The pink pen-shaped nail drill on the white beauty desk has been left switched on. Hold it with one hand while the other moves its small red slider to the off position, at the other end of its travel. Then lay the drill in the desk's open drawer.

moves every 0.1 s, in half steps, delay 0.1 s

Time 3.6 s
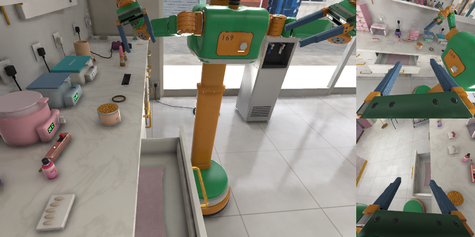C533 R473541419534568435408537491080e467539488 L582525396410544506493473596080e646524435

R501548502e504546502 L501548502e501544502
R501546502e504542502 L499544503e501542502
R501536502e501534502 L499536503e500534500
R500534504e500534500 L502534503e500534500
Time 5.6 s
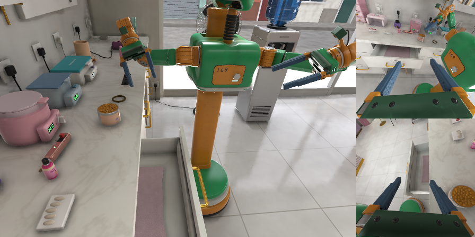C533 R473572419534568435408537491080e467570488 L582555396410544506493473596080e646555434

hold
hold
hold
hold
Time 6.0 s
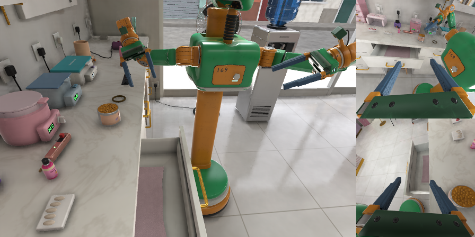C533 R473572419534568435408537491080e467570488 L582555396410544506493473596080e646555434

hold
hold
hold
R490504494499504503500
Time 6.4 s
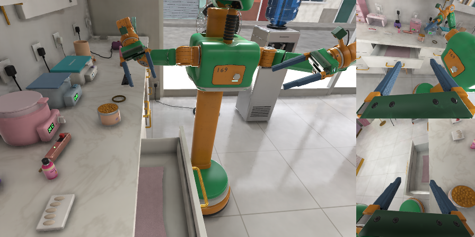C533 R473572419534568435408537491080e467570488 L582555396410544506493473596080e646555434

R475510485500508507500
R453518472504512514500
R433524458504518519495
R421530449503522521500
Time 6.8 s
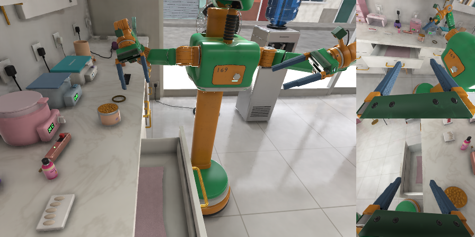C533 R465575414524571434405531498080e466569486 L582555396410544506493473596080e646556434

R415532448504524526494e485494474
R413530447502526527500e486490476 L501500502
R411528448502526527497e486488473
R412530450502526527500
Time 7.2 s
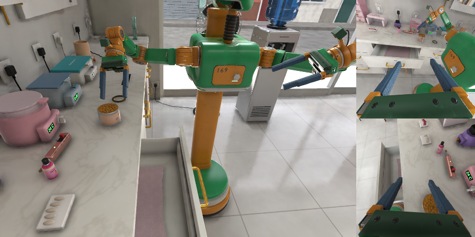C533 R446582402501575434402514515069e462566481 L582555395410544506493473596080e646556434

R412530450502526527500
R412528450503526528500
R416528450504526526496
R425530452502522522500
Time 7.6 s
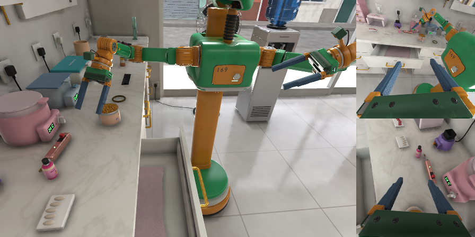C533 R427589390475575439405495532065e459562473 L582555396410544506493473596080e646555435

R436532454500516519500
R450536460498510513500
R463538466500506507500
R478530476
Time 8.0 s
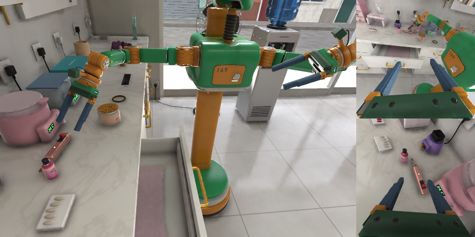C533 R414597380462573443410485541066e457560462 L582555395410544506493473596080e646555435

R488518484
R496508493
hold
hold
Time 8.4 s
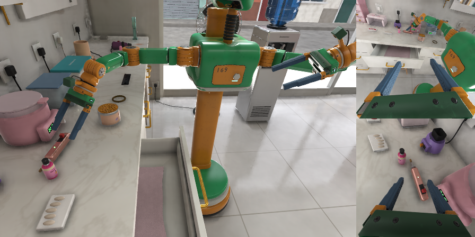C533 R411601377461573443410484541066e457559457 L582555395410544506493473596080e646555435

hold
R501498502
hold
hold
